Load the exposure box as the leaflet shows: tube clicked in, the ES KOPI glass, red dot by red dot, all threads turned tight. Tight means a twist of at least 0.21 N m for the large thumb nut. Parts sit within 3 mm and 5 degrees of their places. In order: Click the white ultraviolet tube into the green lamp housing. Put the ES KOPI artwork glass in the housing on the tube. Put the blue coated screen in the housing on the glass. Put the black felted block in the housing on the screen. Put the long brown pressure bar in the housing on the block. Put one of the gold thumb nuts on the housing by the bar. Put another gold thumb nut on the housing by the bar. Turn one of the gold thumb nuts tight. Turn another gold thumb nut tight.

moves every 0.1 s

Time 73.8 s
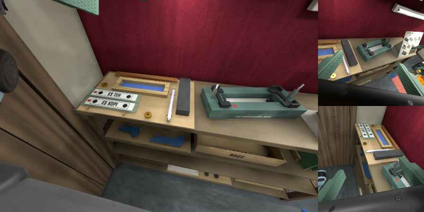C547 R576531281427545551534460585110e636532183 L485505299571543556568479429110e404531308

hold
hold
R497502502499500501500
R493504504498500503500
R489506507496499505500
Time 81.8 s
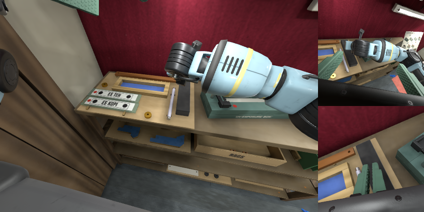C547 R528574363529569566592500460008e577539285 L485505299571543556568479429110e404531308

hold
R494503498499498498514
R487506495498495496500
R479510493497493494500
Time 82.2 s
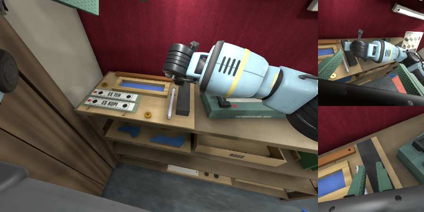C547 R526576363529570566593497462022e575539285 L485505299571543556568479429110e404531308

R474512491497492492500
R472513491497491491500
R473512491498490491500
R479510493499492493500
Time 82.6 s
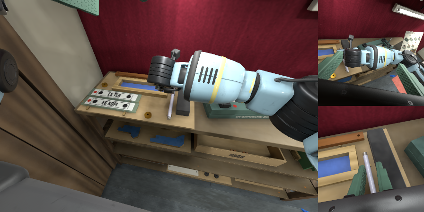C547 R516580359529569566595485474022e567540287 L485505299571543556568479429110e404531308

R486506495499495495500
R493503497
R498501499
hold
hold
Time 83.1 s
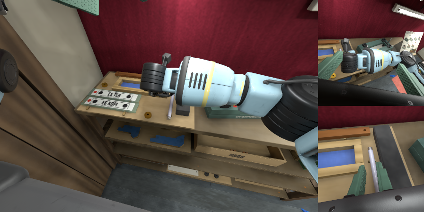C547 R510583357529568567596479480022e564541287 L485505299571543556568479429110e404531308

R503507503500500502500
R506516505501500504500
R507523505501500504500
R507526503
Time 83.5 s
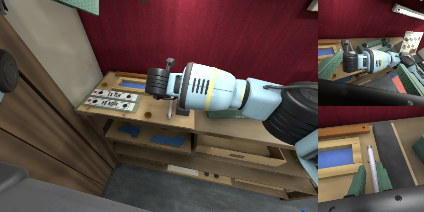C547 R512589359526568568596483480022e566544287 L485505299571543556568479429110e404531308

R505525501500500501500
R504521500
R503517499
R502513499
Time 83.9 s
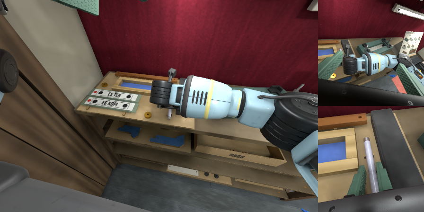C547 R514598359526569568597484480022e568550287 L485505299571543556568479429110e404531308

R501507500
hold
R500500500
R500500500500499500487
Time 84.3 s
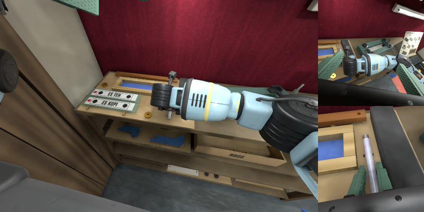C547 R514600359526569568597484480022e568551286 L485505299571543556568479429110e404531308

hold
R500500500
hold
hold
hold
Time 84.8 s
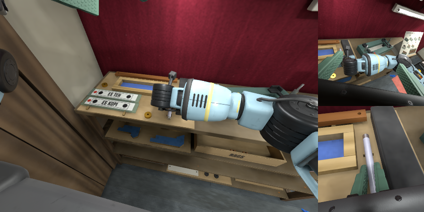C547 R514600359525569568597484480015e568551286 L485505299571543556568479429110e404531308

R500490500
R500480500
R501471500500501500500
R502467501500502500500e503479500
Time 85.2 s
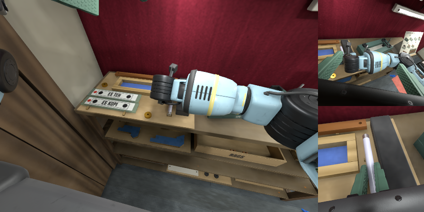C547 R515590359526569568597484480015e569547287 L485505299571543556568479429110e404531308

R509465504500504501500
R518467506500506501500
R531472511500511501500
R541477514501516501500
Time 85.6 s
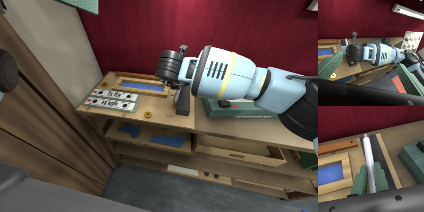C547 R522578362531569565594486470015e571539286 L485504299571543556568479429110e404531308

R546479515501518502500
R548480514501518502500
R549480512501518502500
R548480509502517502500
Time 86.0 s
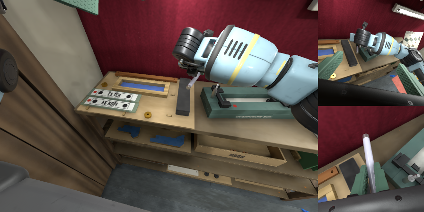C547 R545568368547570555582490443015e575535285 L485504299571543556568479429110e404531308

R549481506502517501500
R550481504501518501500
R550482501501518501500
R549484499502517501500
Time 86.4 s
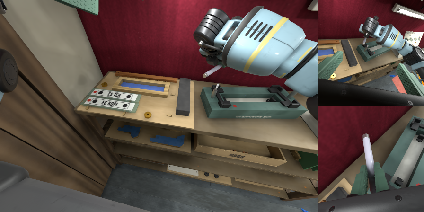C547 R565561370557570544566492426015e579531284 L485504299571543556568479429110e404531308

R547487495502517501500
R544490492502518501500
R540496487502518500500
R536502483502518500500
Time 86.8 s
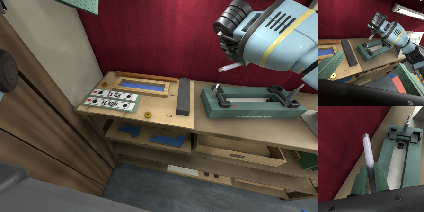C547 R586557365567569527541496409015e583530282 L485504299571543556568479429110e404531308

R534505480502518500500
R532506479501518500500
R530506478501518500500e513495494
R528508477502517500500e516493492
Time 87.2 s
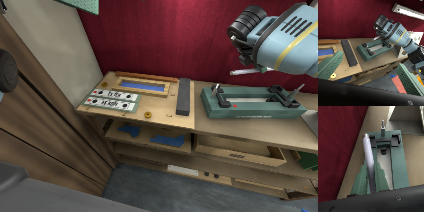C547 R600560356572569510515499401015e590530280 L485504299571543556568479429110e404531308

R524513479502515500500e514498494
R519523483500512501500e511504495
R511529490500508501500
R504532495
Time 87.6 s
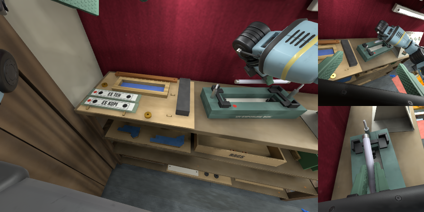C547 R607571350572570500500500400015e595532278 L485505299571543556568479429110e404531308

R501528498
R500521499
R500511500500500500500
R500504501
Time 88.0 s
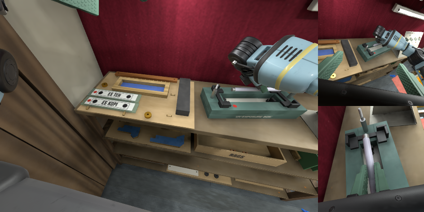C547 R607578349572570500500500400015e596537278 L485505299571543556568479429110e404531308

hold
hold
R500506500500500501500
R499513500500500502500
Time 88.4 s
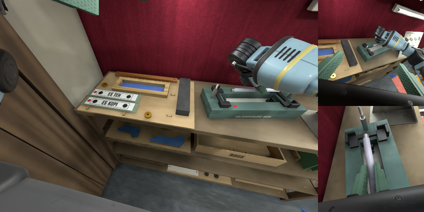C547 R607580349571570500500500400015e596537278 L485505299571543556568479429110e404531308

R499520500501500503500
R499523500501500503500
R500520500
R500514500500500501500
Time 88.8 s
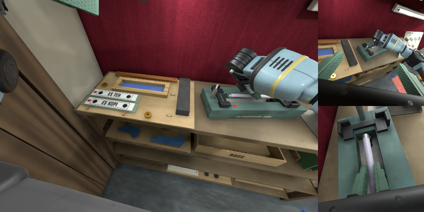C547 R607588349569572500499501400015e596541277 L485505299571543556568479429110e404531308

R499508500
hold
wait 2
R501502500500500501500
R501504500
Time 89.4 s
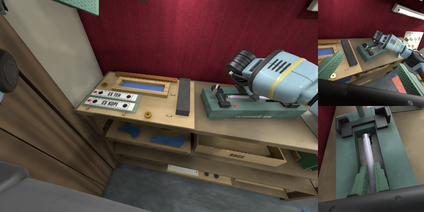C547 R607590350568573500500501400015e596543277 L485505299571543556568479429110e404531308

R502505500
R502505500
R501505500500499499500
R501505500500499498500
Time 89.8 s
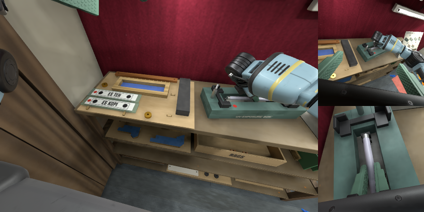C547 R607592350568573501500501400015e596544277 L485505299571543556568479429110e404531308

R501505500500500498500
R500505500500501498500
R500505500
R500505500
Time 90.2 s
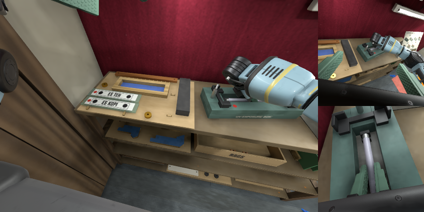C547 R607594350570571500500501400015e595545278 L485505299571543556568479429110e404531308

R501504500
R501505500
R501506500
R500508500
R500510500
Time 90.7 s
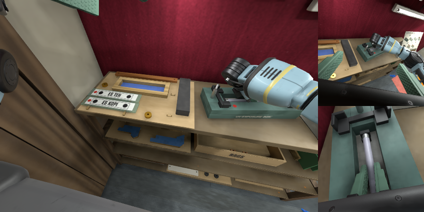C547 R607595350571570501500501400015e595546278 L485505299571543556568479429110e404532309

R501511500
R501513500
R501515500
R501502501500500500500
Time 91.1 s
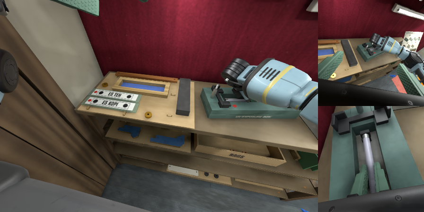C546 R607595350571570501499502400015e595546279 L486505299571543556568479429110e405532309

R501502501499500501500
hold
hold
R502502501500500501500
hold
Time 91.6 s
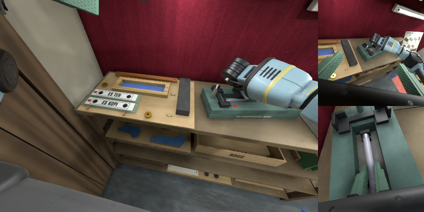C547 R607595350571570500500501400014e595545278 L485505299571543556568479429110e404531309

R501501500
R501499500500500501500
R501497500
R502495500
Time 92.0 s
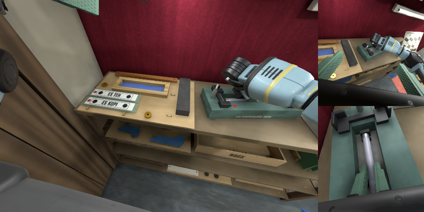C547 R607595349570571500500501400014e595545278 L485505299571543556568479429110e404531308

R501493500
R501494500
hold
R501495500
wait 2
R500499499500500500500
hold
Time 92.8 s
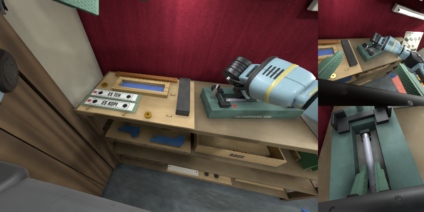C547 R607595350569572500500501400014e596545278 L485505299571543556568479429110e404531308

hold
hold
R500500500500500500500
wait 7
R500500500500500500510
R500500500500500500508
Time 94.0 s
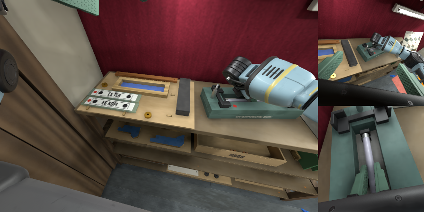C547 R607595350569572501500501400014e596545278 L485505299571543556568479429110e404531308

hold
hold
R500499500
R500490500500500499500 L506505503500503501500e497503499
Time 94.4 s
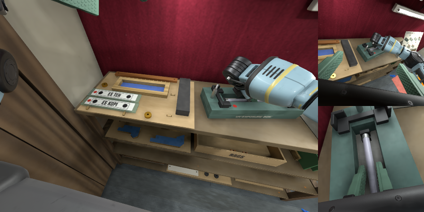C547 R607595350569572501500501400022e596545278 L485505299571543556568479429110e404531308

R501479500 L513511508500506502500e492508498
R501470500 L521519514500510503500e498517500
R500465501 L528525517500513505500
R500465501 L533530518501516506500
